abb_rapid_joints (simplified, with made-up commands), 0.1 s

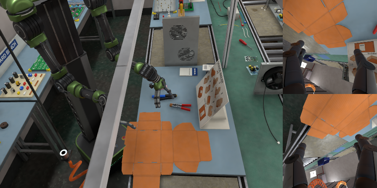R joints -12 14 85 -33 -78 -63, 664 -138 220, 54 22 -81, -3 97 24, 126, tips 0 -74 146, 12 73 147, -12 73 147. L joints -4 11 89 -32 -77 -67, 653 218 220, 55 -19 -81, -3 97 -25, 126, tips 0 74 145, 12 -73 147, -12 -73 147. Torso joints 832. Base. Camera 1425 -557 1342, -58 44 -69, 68 72 -11
T_ROB_R: MoveAbsJ [-12.1,13.8,84.9,-33.2,-78.0,-63.1], v10, fine, tool0;
T_ROB_R: g_MoveTo 126.1;
T_ROB_R: Set_thumb [0.0,-73.8,145.6];
T_ROB_R: Set_index [11.5,72.5,146.8];
T_ROB_R: Set_middle [-11.5,72.5,146.8];
T_ROB_L: MoveAbsJ [-4.4,10.9,89.0,-31.7,-77.0,-67.0], v10, fine, tool0;
T_ROB_L: g_MoveTo 126.1;
T_ROB_L: Set_thumb [0.0,74.1,145.5];
T_ROB_L: Set_index [11.5,-73.0,146.6];
T_ROB_L: Set_middle [-11.5,-73.0,146.6];
Set_torso [831.5];
Set_base [0.0,0.0,0.0];

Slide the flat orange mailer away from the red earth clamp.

T_ROB_R: MoveAbsJ [-12.0,13.9,84.8,-33.2,-78.0,-63.2], v100, fine, tool0;
T_ROB_R: Set_index [11.5,72.6,146.8];
T_ROB_R: Set_middle [-11.5,72.6,146.8];
T_ROB_L: MoveAbsJ [-4.4,11.0,88.9,-31.8,-77.0,-66.9], v30, fine, tool0;
T_ROB_L: Set_thumb [0.0,74.2,145.4];
T_ROB_L: Set_index [11.5,-73.1,146.5];
T_ROB_L: Set_middle [-11.5,-73.1,146.5];
Set_base [10.6,-35.2,3.0];
